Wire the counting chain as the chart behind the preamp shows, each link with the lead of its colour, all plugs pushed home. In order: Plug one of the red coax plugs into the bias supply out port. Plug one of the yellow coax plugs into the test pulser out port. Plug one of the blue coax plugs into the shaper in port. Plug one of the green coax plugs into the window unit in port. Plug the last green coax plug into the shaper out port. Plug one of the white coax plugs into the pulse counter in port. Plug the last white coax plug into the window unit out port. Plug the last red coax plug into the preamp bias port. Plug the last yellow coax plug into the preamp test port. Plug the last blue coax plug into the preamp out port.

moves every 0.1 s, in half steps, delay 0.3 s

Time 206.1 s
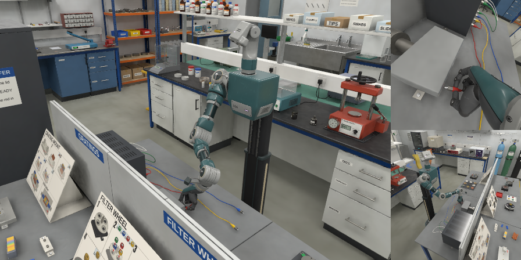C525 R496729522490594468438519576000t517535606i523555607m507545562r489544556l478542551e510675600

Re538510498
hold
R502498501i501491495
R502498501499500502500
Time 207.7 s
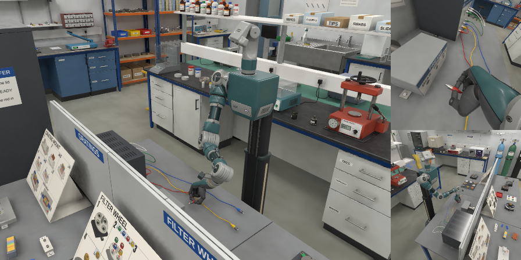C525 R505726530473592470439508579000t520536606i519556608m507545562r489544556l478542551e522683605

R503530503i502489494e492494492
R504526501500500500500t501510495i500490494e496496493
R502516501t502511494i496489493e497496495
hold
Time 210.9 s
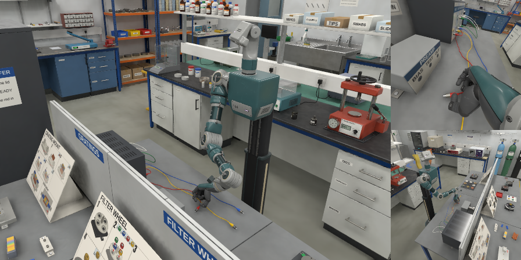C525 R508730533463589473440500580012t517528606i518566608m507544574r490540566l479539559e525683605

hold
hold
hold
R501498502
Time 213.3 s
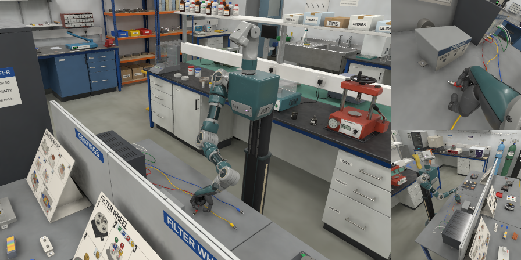C525 R512732524491596475409502541012t517528606i518566608m507544574r490540566l479539559e519682605

R519498476514440495500
R521498477513436497500
R525496476511432499500e479492503
R529494477510428503500e478494504
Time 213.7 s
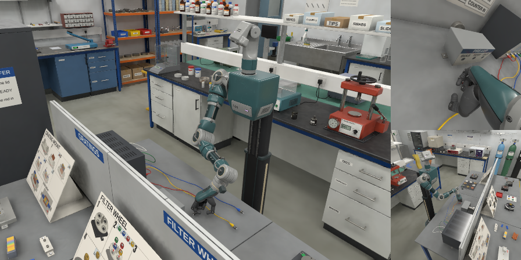C525 R515733519504598483400505507012t517528606i518566608m507544574r490540566l479539559e514680605

R530492479509422506500e472490503
R535488478505418512500e470486504
R541486480502414515500e470486504
R544486481497410520500e468486504
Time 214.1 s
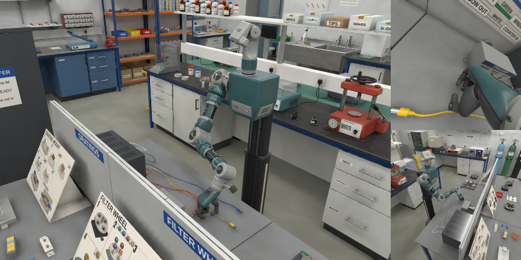C525 R521732514509600497412507452012t517528606i518566608m507544574r490540566l479539559e509678605

R548486482491406525500e467486508
R552482483482404528500e466486512
R556478484473406530500e464488517
R548478490466414526500e465490524
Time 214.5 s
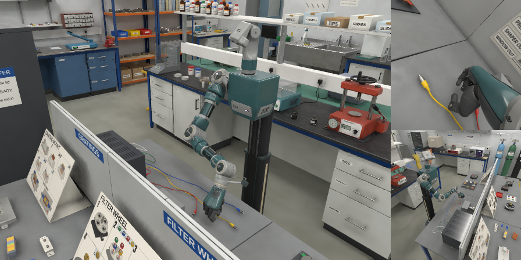C525 R529729509496600500459498409012t517528606i518566608m507544574r490540566l479539559e503675606

R535476493462428519500e464494532
R515474498458442511500e465498538
R498470501458456503500e467500547
R476468506460466495500
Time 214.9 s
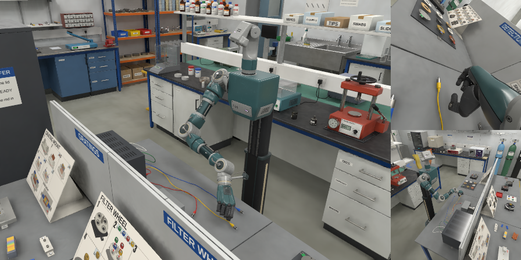C525 R538725506484596477519480404012t517528606i518566608m507544574r490540566l479539559e496672609

R462464510461472492500
R454462517461476490500
R461458523463474492500
R480452530464466496500e479496538
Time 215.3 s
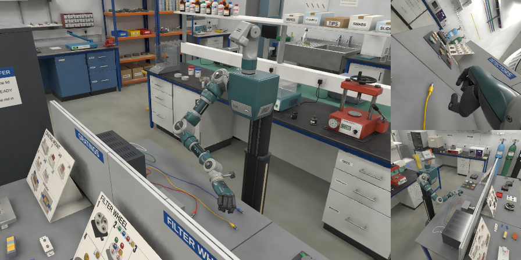C525 R539719504494583445551455427012t517528606i518566608m507544574r490540566l479539559e488672618

R512448534464456503500e484494523
R549452542464444511500e488492505
R582456549464432519500e492486485
R609466563466422528500e495482465
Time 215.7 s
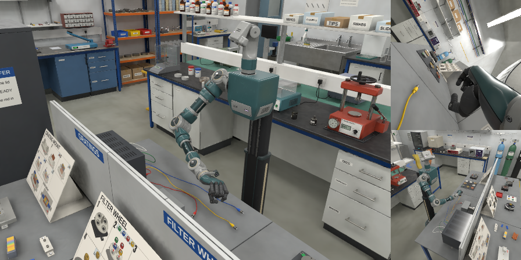C525 R532707510515562423563434459012t517528606i518566608m507544574r490540566l479539559e483672629

R625480575467412537500e499478448
R625500590470406544500e505474435
R608520598474406551500e509468428
R579536598477408556500e512464425
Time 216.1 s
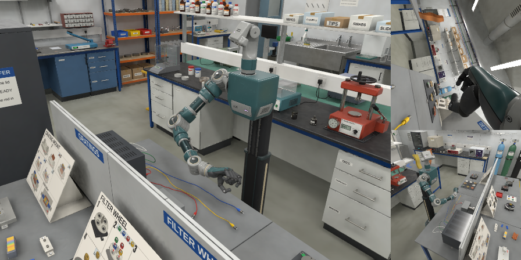C525 R551698522547546425580442514012t517528606i518566608m507544574r490540566l479539559e481669627

R547546594480410559500e516462424
R517552581482414559500e520460427
R491552566484422560500e521460429
R468546549485428562500e522458435
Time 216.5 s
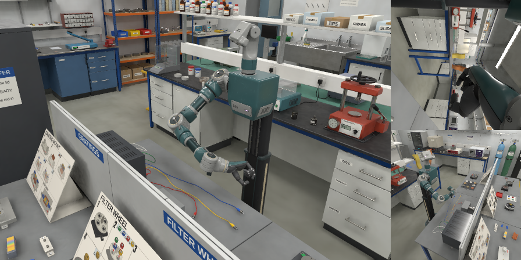C525 R571703544570557456563480575012t517528606i518566608m507544574r490540566l479539559e482663614

R449538534487434565500e524460440
R440526517487440565500e525460445
R435516503487448563500e526462449
R434504492488454559500e527464455
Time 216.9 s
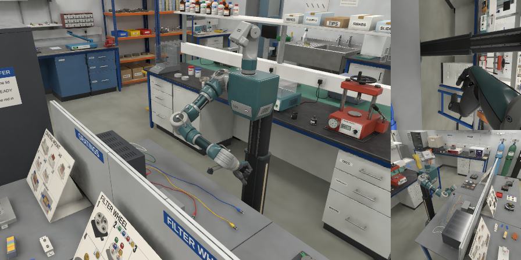C525 R566714558556582484514509599012t517528606i518566608m507544574r490540566l479539559e486655600

R434494482487460557500e525466459
R440486478487464555500e524468463
R447480475486468550500e525472467
R456474472488472544500e522474473
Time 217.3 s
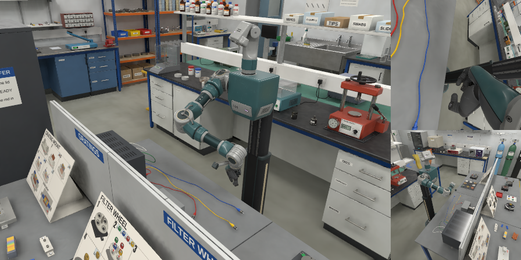C525 R552718559525596491476515596012t517528606i518566608m507544574r490540566l479539559e490647590

R464472472487478540500e521476477
R469472475489482534500e518480480
R477474479490484530500e512480485
R481478485491488525500e514490487
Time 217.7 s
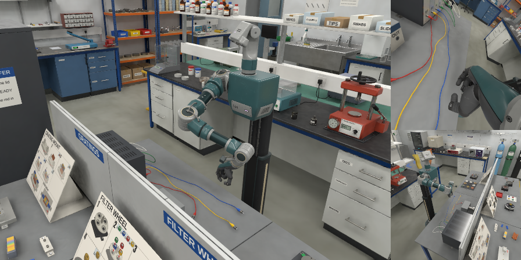C525 R538714554492598485449509585012t517528606i518566608m507544574r490540566l479539559e494641584

R487480486493492519500e508490492
R492486492494494513500e506492493
R497492495498496508500e505496495
hold
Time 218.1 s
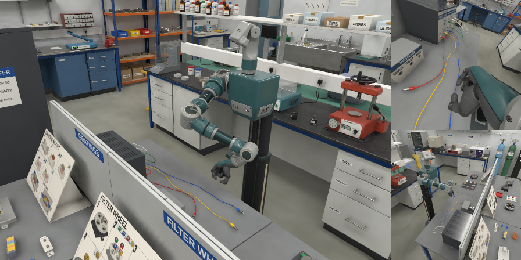C525 R531708549473593476438502578012t517528606i518566608m507544574r490540566l479539559e498637580

hold
hold
hold
hold
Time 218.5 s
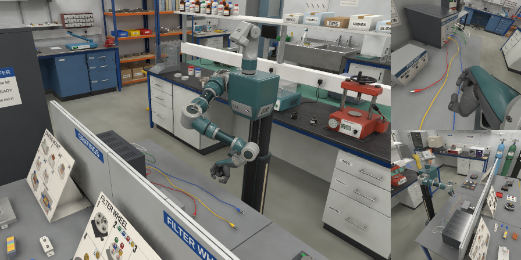C525 R529706547468591473435500576012t517528606i518566608m507544574r490540566l479539559e499636579

R501498502
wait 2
R499500502
hold
R500502500
R491512494e498514506
R481528485e496530514
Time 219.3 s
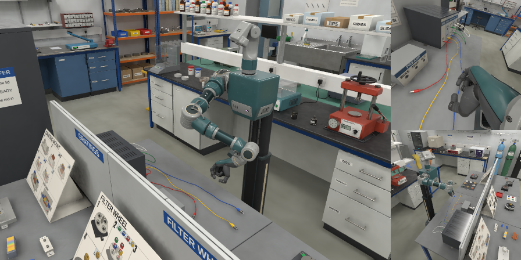C525 R529706547468591473435500576012t517528606i518566608m507544574r490540566l479539559e498636579

R467548470e496548522
R455562461498500501500e500564529
R449566459e506568531
R451564460499498502500e515564529
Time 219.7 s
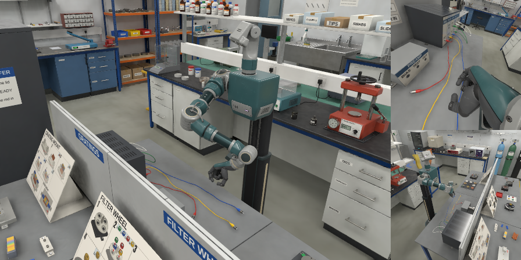C525 R526710545468591473435500576012t517528606i518566608m507544574r490540566l479539559e498639581

R461552469e517550523
R474536481e514536516
R488518491e508520508
R497506497
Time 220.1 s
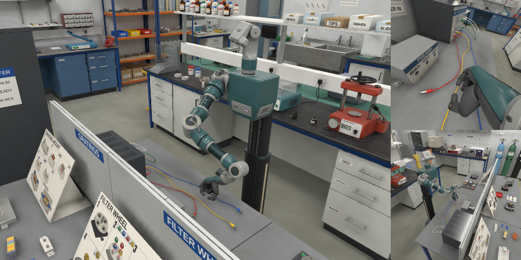C525 R516724536468591473435499576012t517528606i518566608m507544574r490540566l479539559e500653587

hold
hold
R494502492499486502500e494504507
R484508481499472502500e486506515
R476512473498458499500e476514527
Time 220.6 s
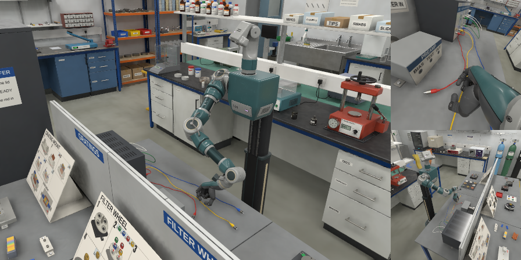C525 R513728534468591473435500576012t517528606i518566608m507544574r490540566l479539559e502658589

R470514467498446499500e469518539
R468514466500444500500e468518541
R471514469499450502500e471514538
R479518478498464501500e481510526
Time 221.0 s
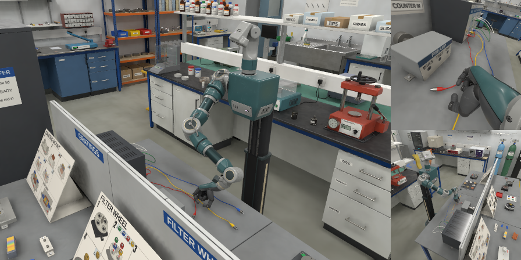C525 R510730530473590467422500562012t517528606i518566608m507544574r490540566l479539559e499659592

R489524487498478499500e492508514
R497528495500490500500e504514509
R502526499t500503500i500497500
R504516499t500505500i500495500
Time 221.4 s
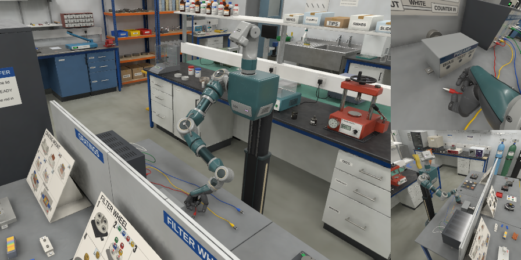C525 R505733524486591460406500534012t517528606i518566608m507544574r490540566l479539559e494662599

R502508501
R501508502500500500500i500496500
Ri501496501
Rt499501501i500496501
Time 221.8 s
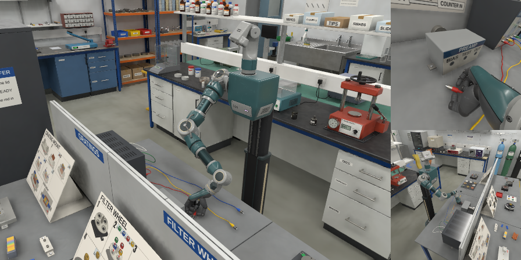C525 R504738522488590459404500527010t517529606i518565607m507544574r490540566l479539559e495665600

Rt499502501i500496501
Rt499503501i500496501
Rt500503499i501497499r500500499
Rt501513493i502488493m500500498r500500497l500500498
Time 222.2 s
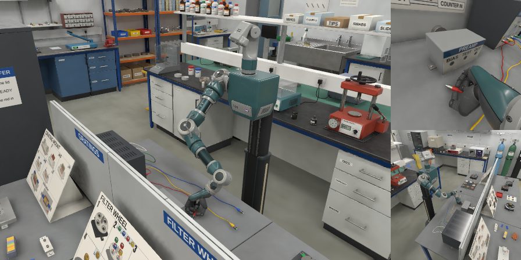C525 R504738522488590459404500527004t518533606i519559607m507544574r490540566l479539559e495665600

Rt502521486i504481486m500500497l501500497
Rt503523485i505479485m500500497r500500497
Rm500500497r500500497l501501497
Rm500500497r500500497
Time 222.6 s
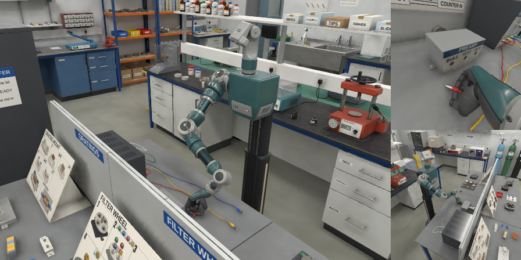C525 R504738522488590459404500527000t518535606i519556607m507544573r490540565l479539559e495665600

Rt503523485m500500497r500500497l500500498
Ri505478485m500500497r500500497l500500498
hold
Rm500500497r500501497l500501498
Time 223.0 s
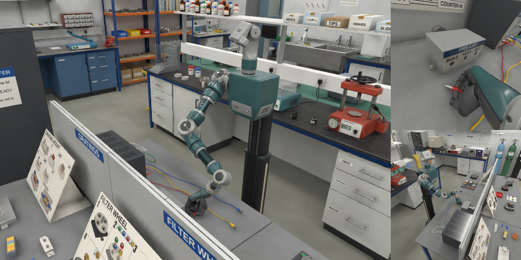C525 R504738522488590459404500527000t518536605i519557607m507544569r490540562l479540555e495665600

hold
Rm500500497l500501498
Rm500501498r499501499
R502506501
R502494501
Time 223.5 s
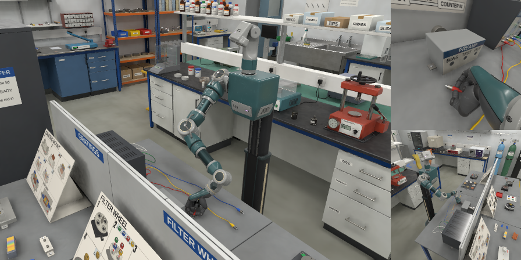C525 R504738522488590459404500527000t518536606i519556607m507544565r490541557l479541552e495665600

R502480501i505478484r500501499l500501500
R501468502499506498500t503521486i505479485m500500499l500501499e485480494
R505462505499512496500t502517489i504483488r500501499
R506456510500524492500t501513493i503487492m500501498r500501498l500501498
R505454514499538487500t501510494i502489493l500500499
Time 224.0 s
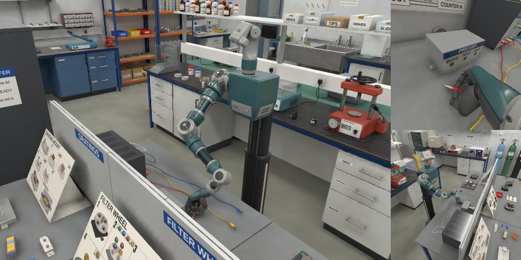C525 R504736522488590459404500527000t518536606i519556608m507545563r490542557l478541551e494664600

R505466518498550485500t501512494i502488493r500501499e506496491
R504482522496556482500t501514492i502486491m500499501r500501501l500499501e513502491
R503504519494556484500t502518489i499484489e513502491
R500522516493548486500t504520487i499483488l501500501e514506493
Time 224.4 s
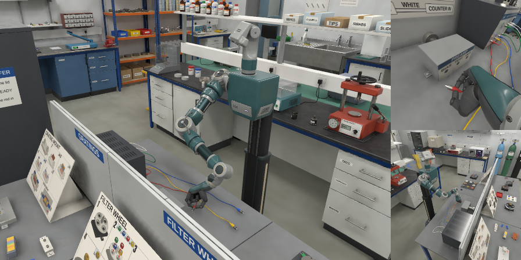C525 R504727524487591460410506544000t518536606i519556608m507546561r490543555l478543550e492661599

R489520501496532491500t505519488
R482512489499514496500t505517490i503485490
R487504488t504512493i502489493m500501499r500500499
R497500495500500500500t503511494i502490494m500501500
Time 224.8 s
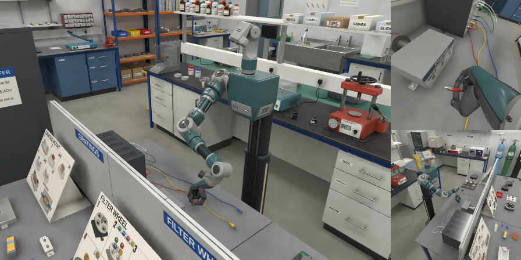C525 R505726528483591463432516572000t516536606i520556608m507545562r490544556l477542550e495662597

hold
Rm500500501
hold
hold
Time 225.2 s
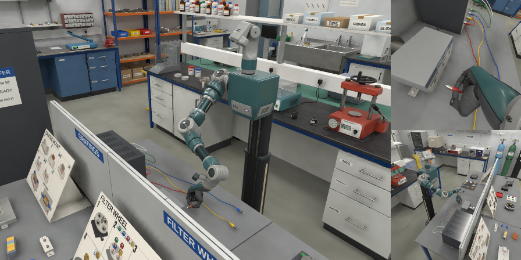C525 R501729526482591464440519578000t518535606i519556608m507546562r490544555l478542551e496661596

hold
R491500495506506491500e497484489
R480502490513510483500e500474477
R475500487513510481500t503513493i499488492e504476476
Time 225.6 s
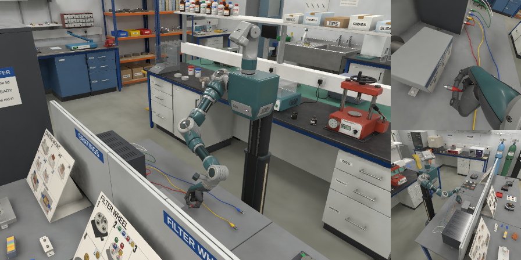C525 R502729526482591464440519578000t518535606i522556608m507546563r490544555l478542551e496661596

R480500488512510480500t503512494i499489493
R487498494508506488500
hold
hold
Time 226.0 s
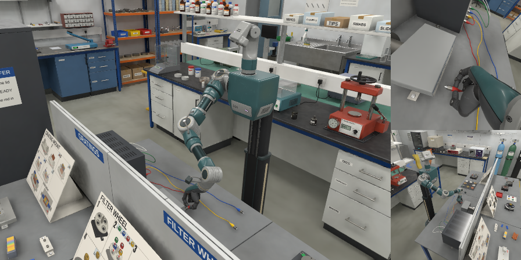C525 R498729525489595471447519583000t518535606i522556608m507546563r490544555l478542551e496658593

hold
R501498498
R500498494
R498498493
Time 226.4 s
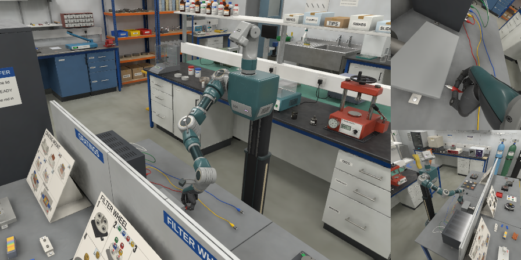C525 R497729524494596475450519585000t518535606i520556608m507546563r490544555l478542551e497656591

R496498493
R493498494499504502500
R492498492499506502500t503513493
R489500493500506500500
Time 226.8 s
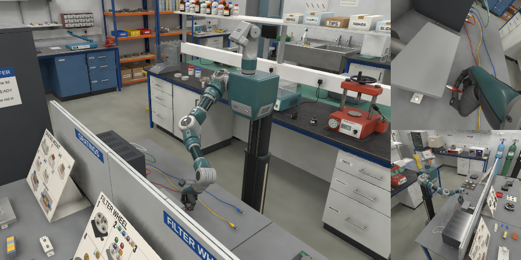C525 R496729523494596475450519585000t518535606i520556608m507546563r490544555l478542551e497656590

R489498493500506500500t504515491i501486491
R488498492500506500500t504518490i502484490
R488498492500506500500t505520488i503482488
R486498492499504502500t506522486i503480486
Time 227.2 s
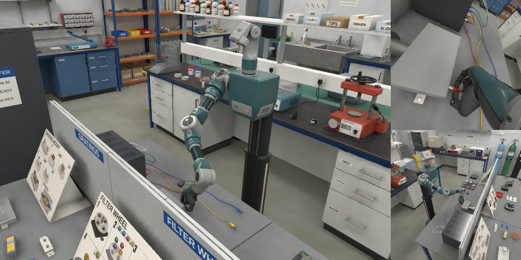C525 R495729522493596475452519586000t517536606i520556608m507546563r490544555l478542551e499655589

R486498492499504502500t507523484i505479484
R484498491499504502500
R482498491t505522485i505478483
R480498490
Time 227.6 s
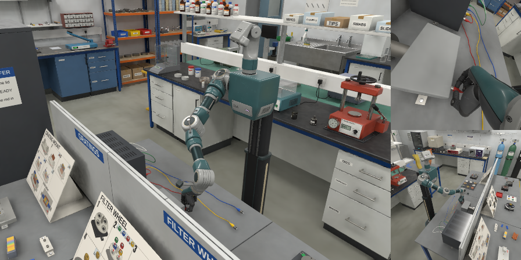C525 R495729521492597475456519588000t516536605i519556608m507546563r490544555l478542551e501655587

R480498490
R480500490
hold
hold
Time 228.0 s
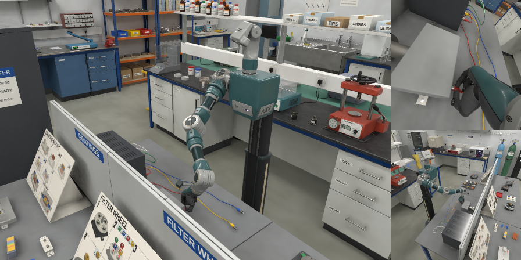C525 R495729520491596475457519588000t515537605i519556608m507546563r490544555l478542551e502654586

R481498495500498500500
R480498497500496500500
R480498497500494500500
R480498497499494502500
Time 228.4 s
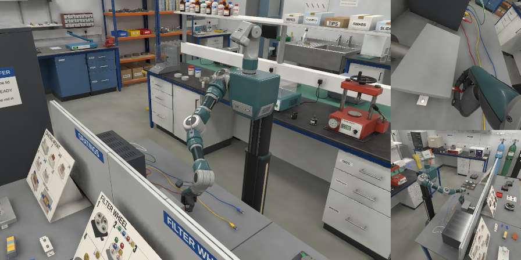C525 R495729520491596475457519588000t514537605i519557608m507546563r490544555l478542551e502654586

R479500494
R485500494
hold
hold
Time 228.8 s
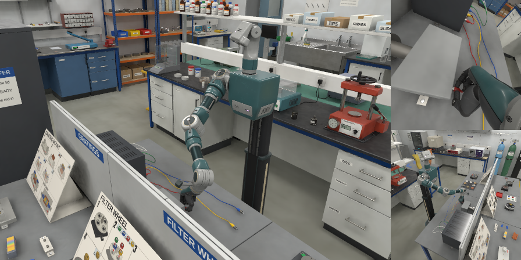C525 R493729520492596474454519587000t514537605i519556608m507546563r490544555l478542551e500654587

hold
R492498498498500506500
R498498499495500511500
R503500503492502512500
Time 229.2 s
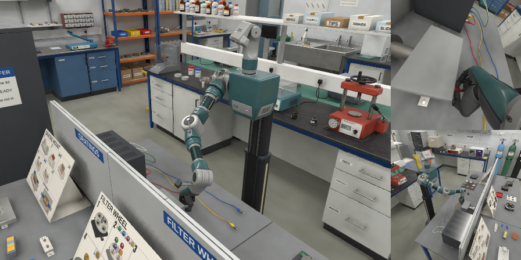C525 R493729520492596475454519587000t513537605i519556608m507546563r490544555l478542551e500654587

R509500506493502511500
R507500506496500507500
hold
R505498503
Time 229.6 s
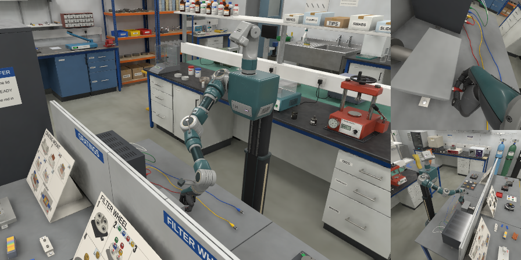C525 R493729520485594471453519586000t514537606i519556608m507546563r490544555l478542551e499655589

hold
Rt504518489i503483489
R501498502t501506497i501493497
R500498500t500499500i499500500
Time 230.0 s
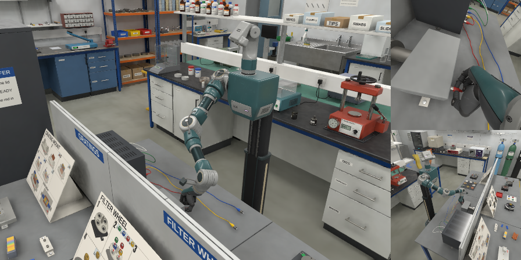C525 R493729521483594470452519586000t515537606i519556608m507546563r490544555l478542551e499656589

Rt500499500i500501500
R502496499t501498500i500502500
R504490501t500498500i500502499
R507484504t501494500i500506499m500499502r500499501l500499501
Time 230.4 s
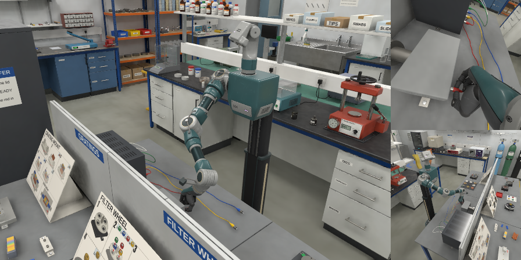C525 R493729521483594470452519586001t514535606i518557609m507546563r490544555l478542551e499656589

R519474507502492501500t501494500i499508498m500498506r500497503
R533464507501482502500t502496500i499506499m500498507r500498504l501498505
R550466499500462506500i499503500m500499507r500498507l500499504
R565474489502442509500m499500506r500499506l501499506
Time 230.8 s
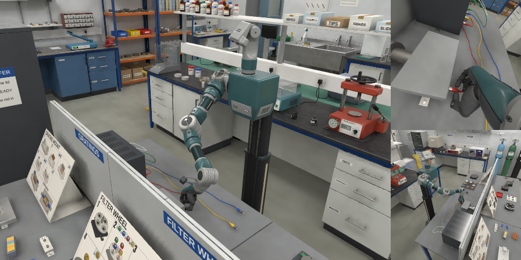C525 R494727521484594470452519586007t515531606i518562608m507545564r490543556l478541551e498655589

R580482478501426513500i500500501e500488492
R592488473498414514500t501500500r500500502l501499504e506506500
R598498475496406514500m500500501r500500502l500500502e509530513
R598506475494406513500l500500501e510542523
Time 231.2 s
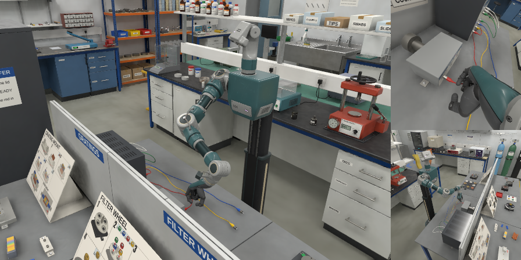C525 R506720519490594466425515565011t517528606i517566607m506543572r490540563l479540557e495653590

R594516476492408512500e508540525
R592522475491412510500r500500501e499512512
R580528478490422508500e492482492
R565530480490436506500e491462479
